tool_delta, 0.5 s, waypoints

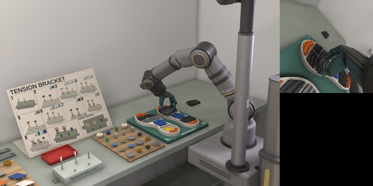R 104 791 1757, 0 100 1, 83 -1 56, 37, tips 13 14 105, 18 64 106, 3 63 105. Base. Camera 844, -1 37 93, 100 4 0

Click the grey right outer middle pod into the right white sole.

R499497508492497501486t501512498i500493499m500497500 B500500500
